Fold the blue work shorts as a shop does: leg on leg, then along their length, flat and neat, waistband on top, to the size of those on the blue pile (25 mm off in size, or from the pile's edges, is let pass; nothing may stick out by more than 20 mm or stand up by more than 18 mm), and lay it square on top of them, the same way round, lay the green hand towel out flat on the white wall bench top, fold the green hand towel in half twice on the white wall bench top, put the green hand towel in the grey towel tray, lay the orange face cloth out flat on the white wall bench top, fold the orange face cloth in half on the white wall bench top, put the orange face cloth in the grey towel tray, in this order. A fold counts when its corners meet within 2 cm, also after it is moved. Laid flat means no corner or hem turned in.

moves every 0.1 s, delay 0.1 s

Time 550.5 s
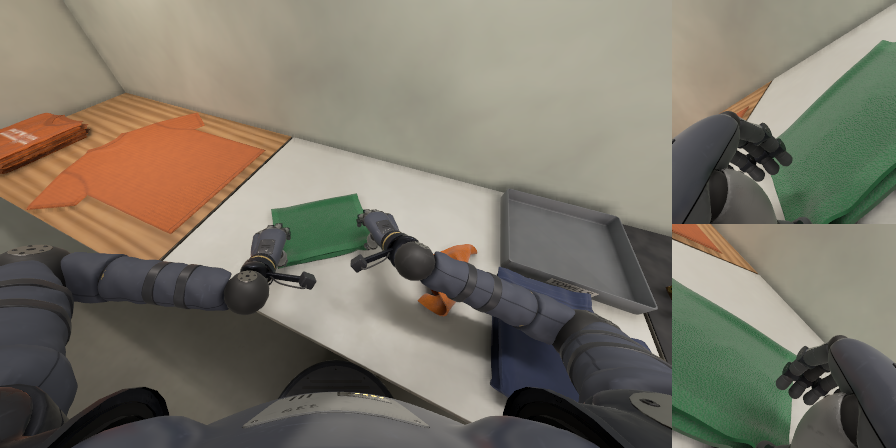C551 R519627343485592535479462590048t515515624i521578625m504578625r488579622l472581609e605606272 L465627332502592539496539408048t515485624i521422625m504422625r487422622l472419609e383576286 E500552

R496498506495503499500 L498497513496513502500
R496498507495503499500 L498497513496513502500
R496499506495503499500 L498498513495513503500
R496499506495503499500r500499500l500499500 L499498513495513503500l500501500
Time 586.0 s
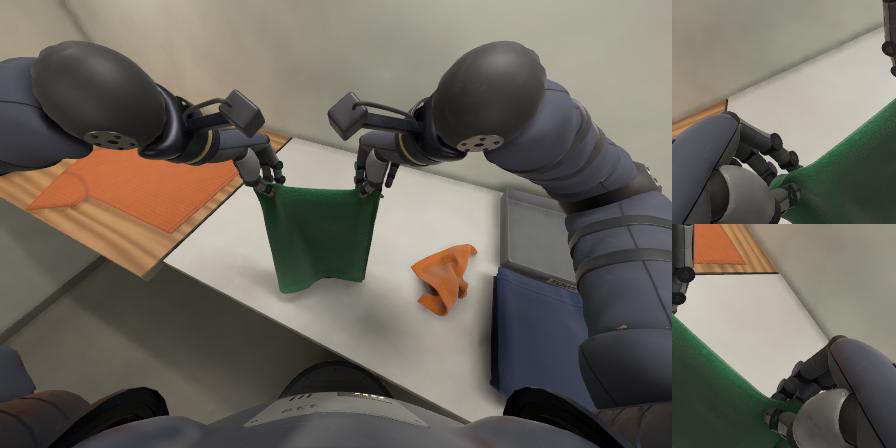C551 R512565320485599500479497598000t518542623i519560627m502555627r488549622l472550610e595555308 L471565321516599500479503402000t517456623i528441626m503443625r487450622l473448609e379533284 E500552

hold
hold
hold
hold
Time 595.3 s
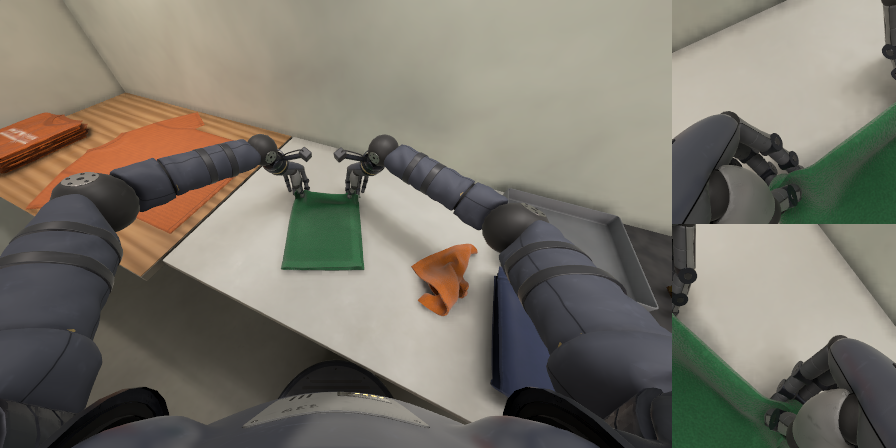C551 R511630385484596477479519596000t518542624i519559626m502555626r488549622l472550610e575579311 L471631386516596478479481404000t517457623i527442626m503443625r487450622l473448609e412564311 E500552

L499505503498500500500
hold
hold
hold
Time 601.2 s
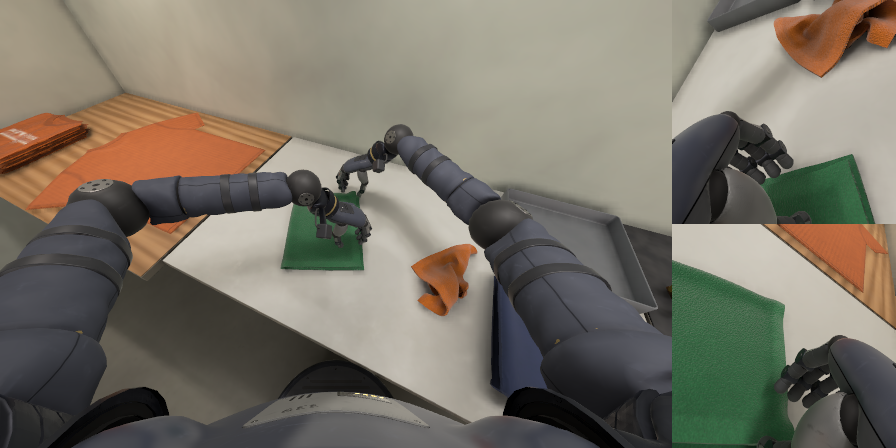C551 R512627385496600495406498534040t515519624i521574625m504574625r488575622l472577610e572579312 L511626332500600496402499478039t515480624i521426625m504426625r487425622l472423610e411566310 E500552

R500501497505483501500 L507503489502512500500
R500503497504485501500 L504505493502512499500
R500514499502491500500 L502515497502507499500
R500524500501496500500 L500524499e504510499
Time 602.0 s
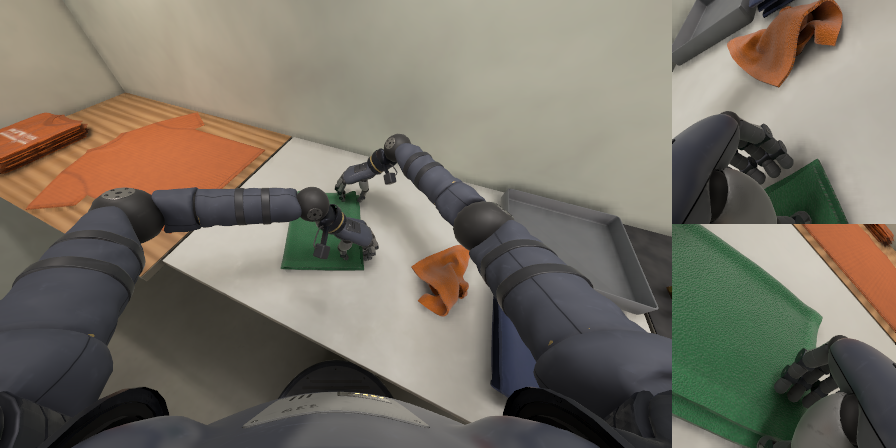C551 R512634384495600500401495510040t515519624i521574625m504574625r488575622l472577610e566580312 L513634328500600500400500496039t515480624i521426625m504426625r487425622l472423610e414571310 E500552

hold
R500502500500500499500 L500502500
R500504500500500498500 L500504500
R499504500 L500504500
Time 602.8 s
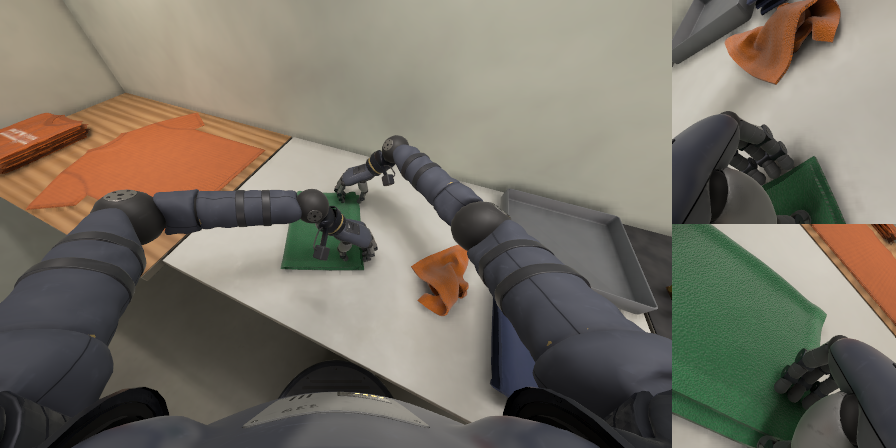C551 R512636384496600501401496510036t515523624i521573625m504574625r488571622l472573610e565581312 L513635328500600500400500496035t515477624i521428625m504427625r487428622l472426610e413572310 E500552

R497500500500501501500t503532488i499482495m500489497r500497500l501497500 L497500499t501485497i500508499m500504499r500503500l500504500
R497500500i500486496m500491498r500496500l500497500 L497500499t502472491i500515497m500508498r500503500
R498500500500500501500t501514494i500489498m500492499r500495500l500495500 L497500500t503467487i499518495m500510497r500503500l501503500
R497500500t502514494i500488497m500494499r500495500l500495500 L497500500i499515495m500510497r500504500l501504500
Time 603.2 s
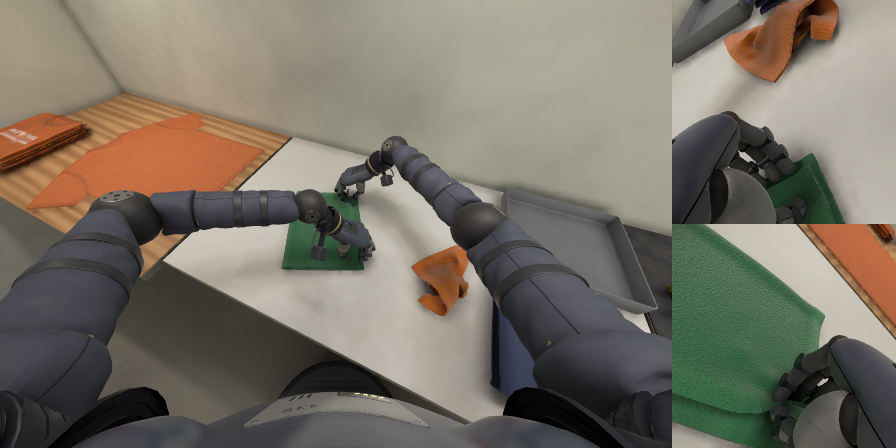C551 R511636384495600501401495511002t517546618i521561623m504564623r488567622l472569610e565581312 L512635328500600500400500496008t516458620i521438623m504433624r487432622l472430610e412572309 E500552

R497500500t501515493i499487496m501494499r500495500l500495500 L497500500t502488495i500510497m500508499r500505500l500505500
R497500500500500501500t501516493i499486496m501493499r500495500l500495500 L497500500t501490496i500511497r500505500l500505500
R498500500t501513494i500487496r500496500 Lt501489496m500505500r500505500l500505500
R499500500t501510496i500489497m500495499r500497500l500497500 L499500499t501491496i499510497r500505500l500505500
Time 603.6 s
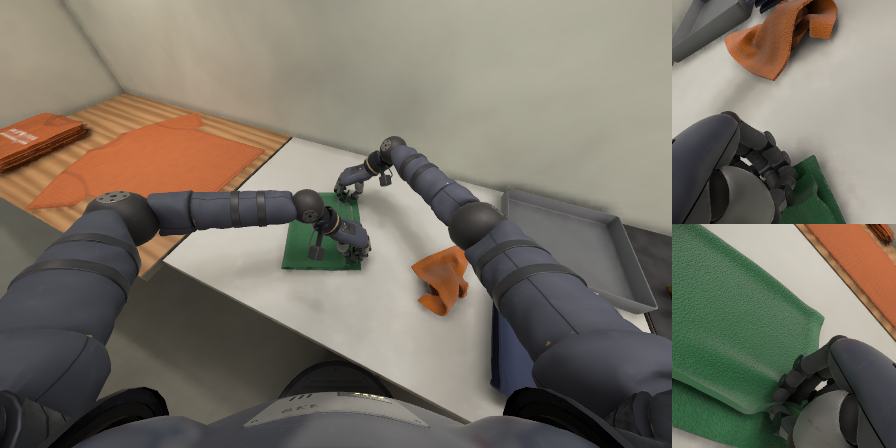C551 R510636385494600500401494511000t517545619i520561624m505561624r488561622l472562610e564581312 L510635328500600500400500496000t517450617i521442623m504441623r487438622l472436610e411571309 E500552

Rt500506498i500491497m500496499r500497500l500497500 Lt500496499i500508498m500503500r500505500l500504500
Rt499502501i500493499m500497500 Lt499502501i500505499m500501500l500504500
R499500500t499498501i500495499m500498500r500498500 Lt499505503i500503500m500500501r500503500
Rt498496502i500497499m500499500r500498500l501499500 Lt500507504i500502500l500502500
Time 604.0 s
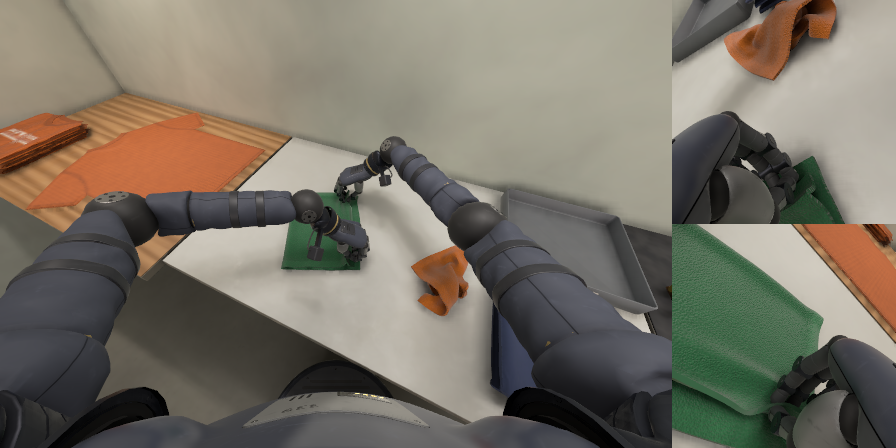C551 R510636385494600500401494511001t517544621i521560625m505560625r488557622l472559610e564581312 L510635328500600500400500496000t516451618i521442624m504443623r487443622l472441610e411571309 E500552

Rt498496501i500497499r500498500l501498500 Lt500508504i500501501
Rt499497501i500499500 Lr500502500l500502500
Rt499497501 Lt500505502m500500501
Rt499497502i500501501
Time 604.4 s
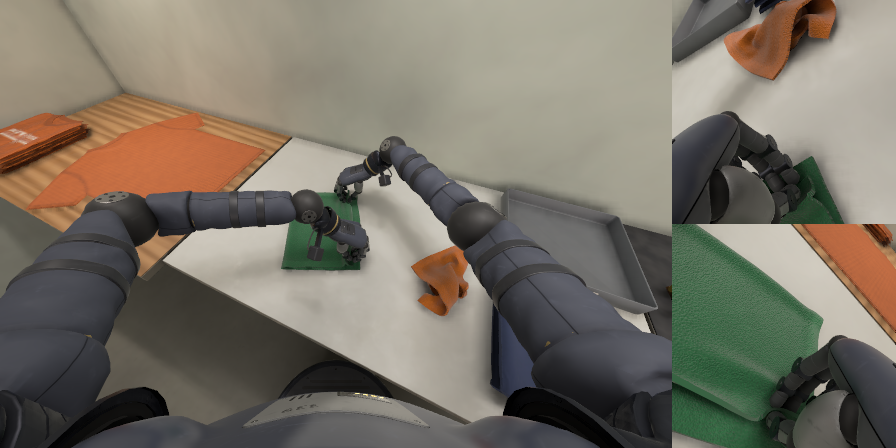C551 R509636385494600501401494511006t516538623i521558625m505559624r488555622l473557610e564581312 L510635328500600500400500496002t516460623i521443625m504442625r487446622l472444610e411571309 E500552

Rt499497501 Lt499503501i500499500
Rm500500501 Lr500501500l500501500
Rt500499500r500499500l500499500
Lt500502501
hold
Rt501507498i500496499m500498499 L499498500t500502501l500499500
R500499500t502519493i500490497m500495498 L498496500t500504500i500498500m500498500r500496500l500495500
R500498500t504530486i499484493m500491496 L499495501t500509500i500493500m500493500r501492499l501492500
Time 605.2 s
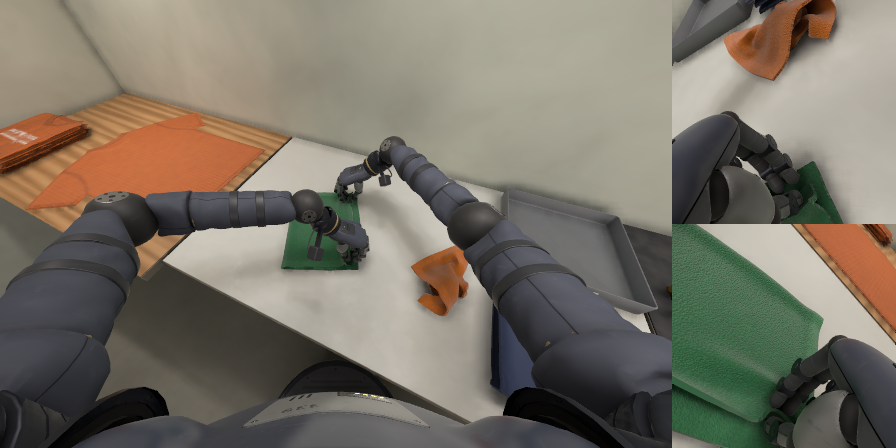C551 R509636385494600500401494511005t515538623i521557625m505559625r488554622l473556610e564581312 L510635328500600500400500496005t515462624i521442625m504442625r487446622l472444610e411571309 E500552

Rt504529485i499484493m500491496r500499500 L502495500t500511500i500491500m500491500r500487500l500489500
Ri499483492l500499500 L504496500t500508500i500493500m500493500r500491500l500491500
Rt504528485m500491496 L504498500t500508500i500493500m500493500r500490500l500490499
Rt504529485r500499500 L504500500t500507500i500494500m500494500r500492500l500492499
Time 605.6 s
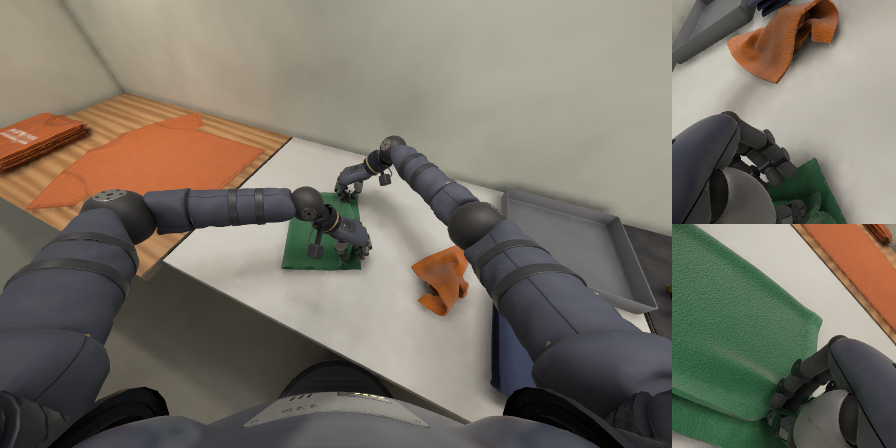C551 R509635385494600500401494511000t516542622i521557625m504558625r488554622l473556610e564581312 L511633328500600500400500496024t515472624i521434625m504433625r487434622l472433610e411570309 E500552

Ri498482492m501490496r500498500l500499500 L504501500t500507500i500494500m500494500r500493500l500493500
Rm501490496 L503501500t500506500i500494500m500494500r500494500l500494500
L503501500r500496500
Ri500481492l500499500 L502501500
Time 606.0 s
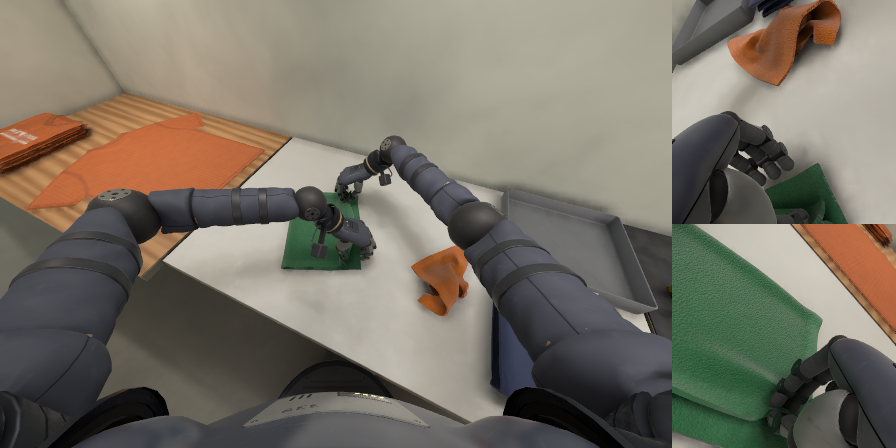C551 R509635385494600500401494511000t515543622i519557625m504557625r488552622l473555610e564581312 L512633328500600500400500496038t515480624i521426625m504426625r487426622l472424609e413571310 E500552

Rt505529484m500490495 Ll500499500
hold
hold
hold
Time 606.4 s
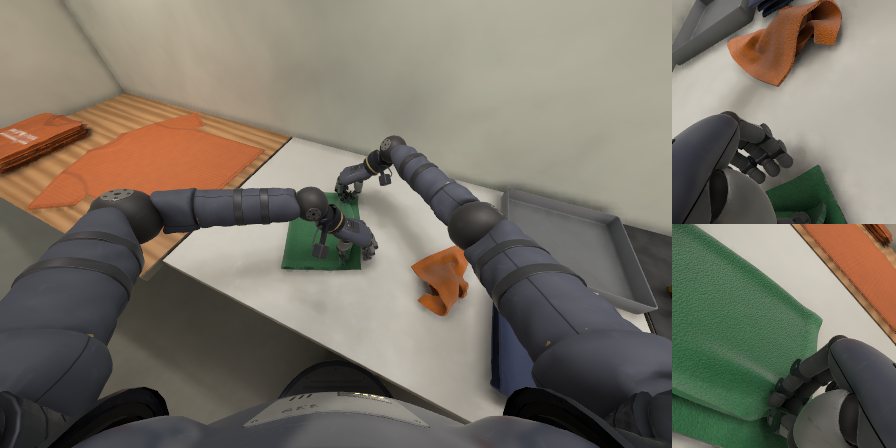C551 R509635385494600500401494511000t516542622i522557625m504557625r488552622l473554610e564581312 L513634328500600500400500496041t515481624i521425625m504424625r487424622l472422609e413571310 E500552

Rm501489496 L500491500
L500482500
Rr500499500 L500481500500497500500
Rt504530484i498480492l500499500 L500487499500493500500r500502500l500502500
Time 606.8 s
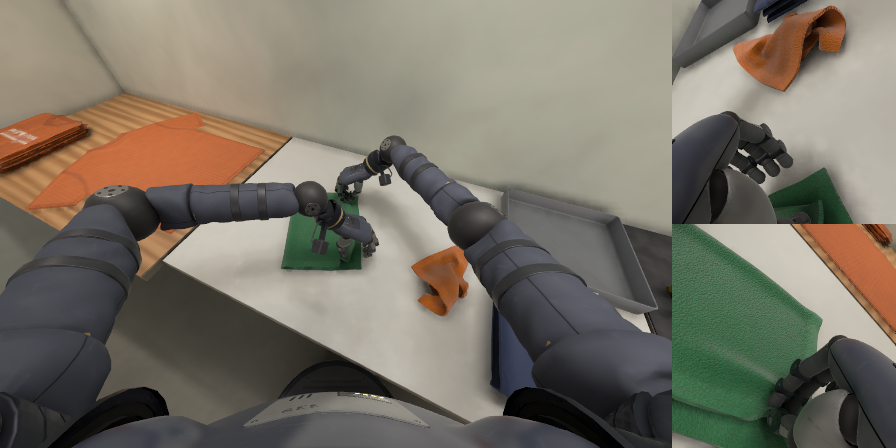C551 R509635385494600500401494511000t516542623i522557625m504557625r488552622l473554610e564581312 L513628328500600500400500494041t515481624i521425625m504424625r487424622l472422609e412568310 E500552

L499493499500488500500m500501500r500501500l501500500
L498497499500485500500r500500499e495495499
Rt504531483i498480491m501489495r500499500l500499500 L497499498500483500500r500499500l500499500
Rt504532483 L497499498501483499500m500499500
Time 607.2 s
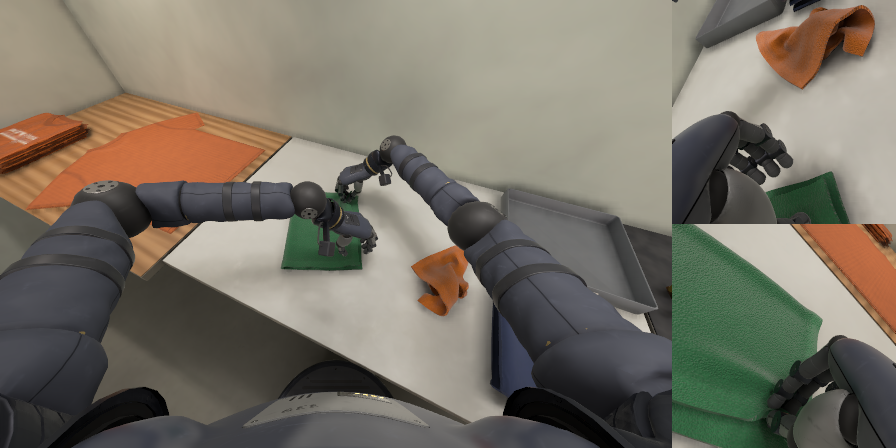C551 R509635385494600500401494511000t516542623i522556626m504556625r488551622l473553610e564581312 L512626328500600500404500474041t515481624i521425625m504425625r487425621l473422609e410567310 E500552

L498500497501484499500t500495500i500502500m500501500
L498500497500484500500t500501500i500499500m500499500
L497499498500483500500t500496500i500502500m500501500
L497499498500483500500t500501500i500499500m500499500r500501500l500501500
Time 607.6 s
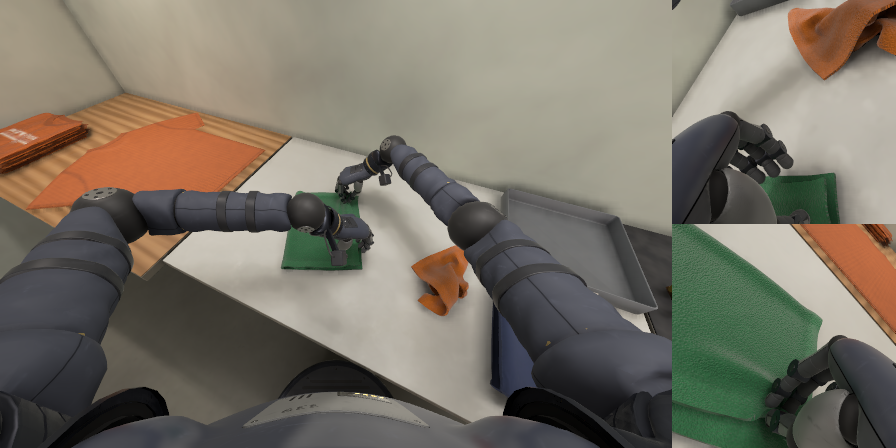C551 R509635385494600500401494511000t517542623i524556626m505557626r487550622l472552610e564581312 L511626327501600501413501451039t515480624i521425625m504425625r487424622l472422609e409570308 E500552

L497500497500483500500t500501500i500501500m500501500
L497500497500484499500
L498499498501484499500e503508499
L498500498501483500500
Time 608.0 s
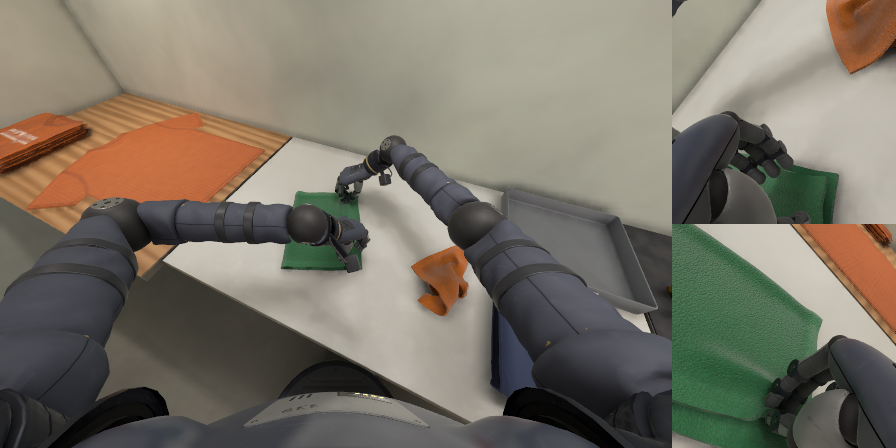C551 R509635385494600500401494511000t517542623i524556626m505557626r487550622l472552610e564581312 L510626326502600502428503431039t515480624i521426625m504426625r487425622l472423609e410574307 E500552

L498502498500483500500
L498502497500484500500
L497503498500484500500
L497503498500484500500e510508501
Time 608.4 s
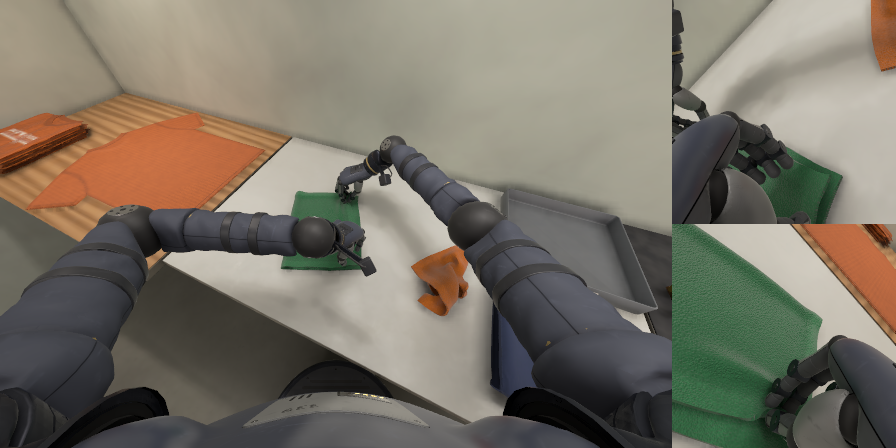C551 R509635385494600500401494511000t517542623i524556626m505557626r487550622l472552610e564581312 L508627325502600502447503415039t515480624i521426625m504426625r487425622l472423609e413579307 E500552

L498504498500484500500
L499504498501485500500
L500502499501490500500
hold
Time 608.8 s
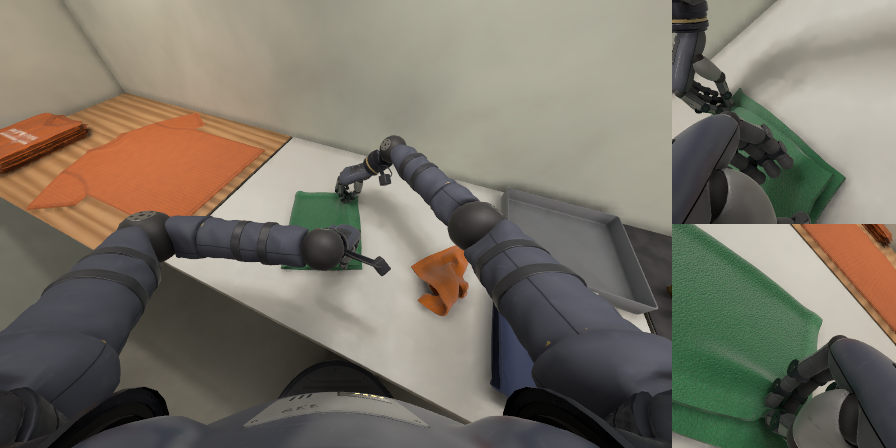C551 R509635385494600500401494511000t517542623i524556626m505557626r487550622l472552610e564581312 L508628325502600503466504406039t515480624i521426625m504426625r487425622l472423609e417582307 E500552

L499500500
hold
hold
L500504500
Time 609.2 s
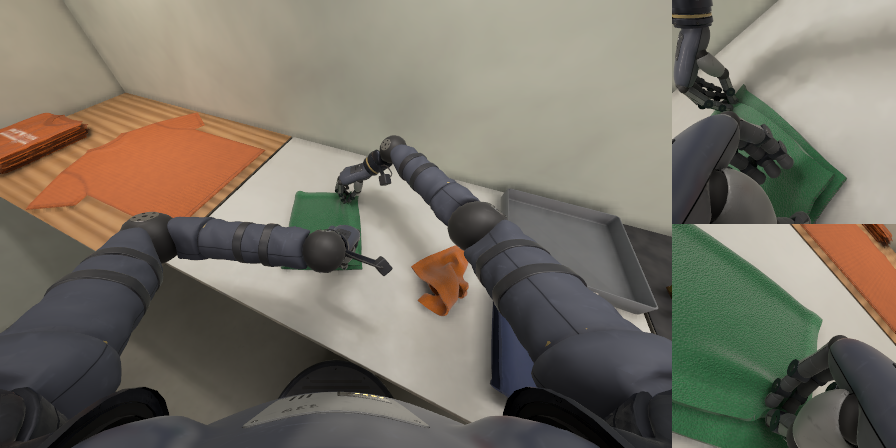C551 R509635385494600500401494511000t517542623i524556626m505557626r487550622l472552610e564581312 L508628325501600504466504406039t515480624i521426625m504426625r487425622l472423609e417582307 E500552

L500507501
L499509502
L499509502
L499509501
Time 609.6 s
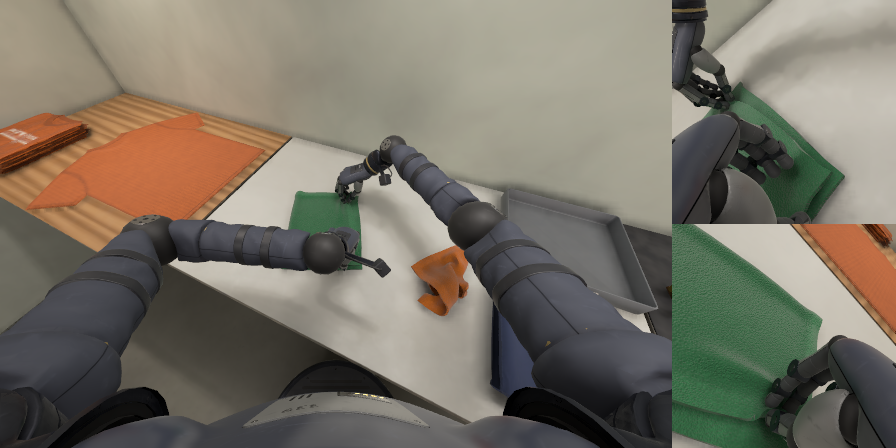C551 R509635385494600500401494511000t517542623i524556626m505557626r487550622l472552610e564581312 L507631325501600504466504406039t515480624i521426625m504426625r487425622l472423609e417584306 E500552

L499509501
L500509501e500501499
L500508500
L500505500
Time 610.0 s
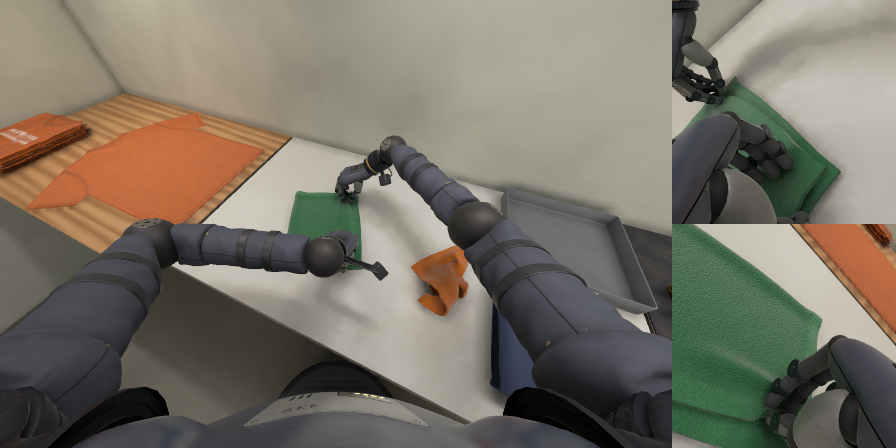C551 R509635385494600501401494511000t517542623i524556626m505557626r487550622l472552610e564581312 L507635326501600504466504406039t515480624i521426625m504426625r487425622l472423609e417585306 E500552

Lt500498500i500502500m500502500r500502500l500502500
L500500501t501493499i500503500r500505500l500505500
L501500502t500498500i500502500m500503500r500503500l500503500
L501500502i500500501m500500501r500504500l500504500
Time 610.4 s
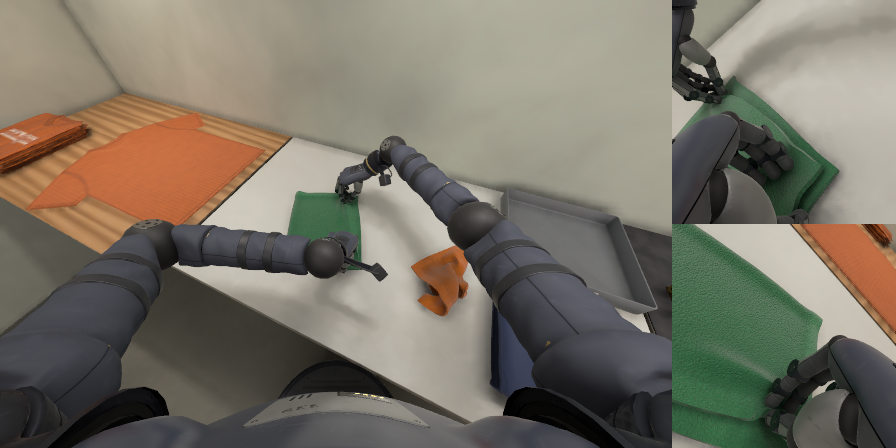C551 R509635385494600500401494511000t517542623i524556626m505557626r487550622l472552610e564581312 L507636326501600504466504406033t515476624i521428625m504428625r487429622l472427609e417586306 E500552

L501500502t501487498i500507499m500503499r500504500l500504500
L501500503501500500500t502473492i500514497m500507498
L501500503t504466487i499519494m500510497r500503500l500503500
Rr500499500 L501500502501500499500t503474489i499516495m500510498r500504500l500504500
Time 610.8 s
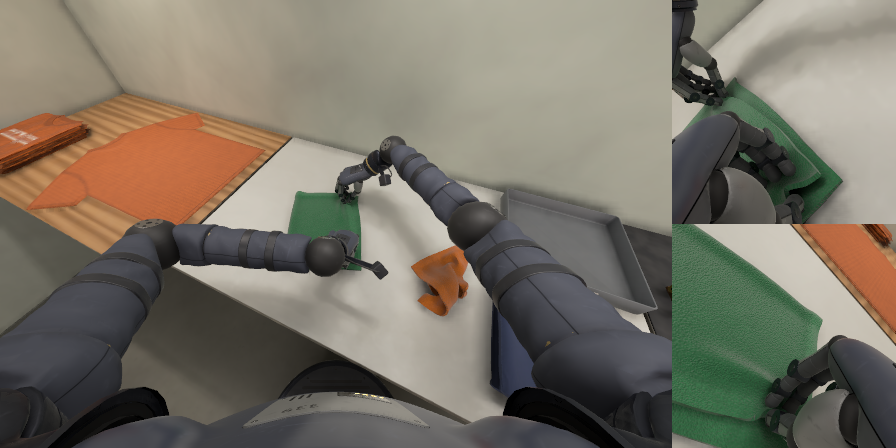C551 R509635385494600500401494511000t517542623i524556626m505557626r487550622l472552610e564581312 L508636327501600504466505406004t517456618i521439623m504434623r487433622l472431609e417585306 E500552

L501500502t502485493i500512496m500508498r500505500l500505500
L501500502t502485493m500506499r500505500l500505500
L501500502501500500500t502484492i500514496m500505499r500505500l501505500
Lt501485493r500504500
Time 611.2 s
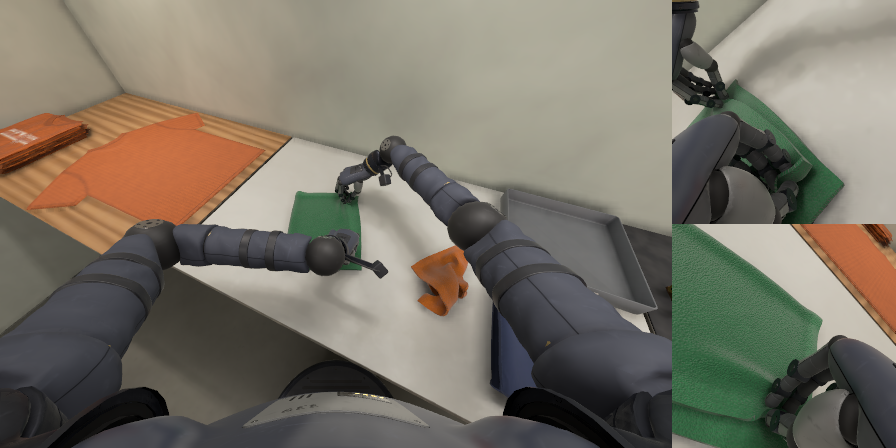C551 R509635385494600501401494511000t517542623i524556626m505557626r487550622l472552610e564581312 L508636328502600506466506406000t517454619i522439623m504441622r487438622l472436609e417586306 E500552

Lt501488495i499513497m500503500r500503500l500503500
Lt500491497i499511497r500503500l500503500
Lt500496499i499508498m500502500r500503500l500503500
Lt500494499i499509498r500503500l500503500
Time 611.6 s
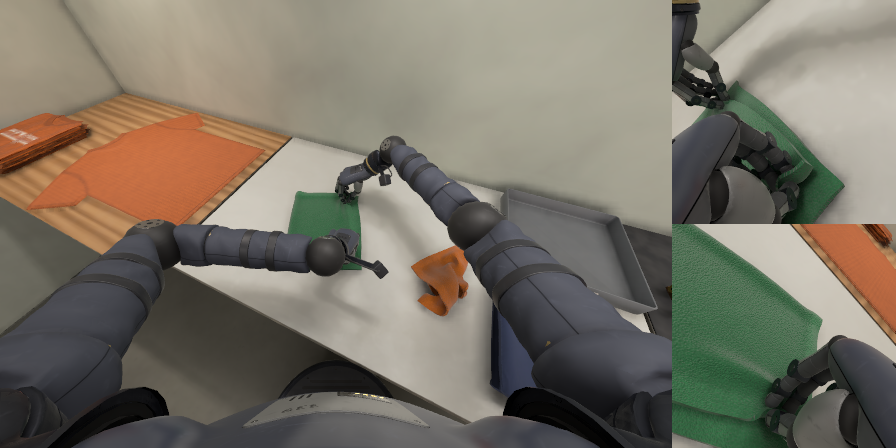C551 R509635385494600501401494511000t517542623i524556626m505557626r487550622l472552610e564581312 L508636328502600506466506406000t517455620i521439625m504442623r487442622l472440609e417586306 E500552

R500499500 L500499500t501484493i499515495m501505499
Lt502479489i499518493m501507498
R500499500 L500499500t503478488i499519492m501508497r500502500l500501500
Lt502477488l500502500
Li499520492m500508497r500502500
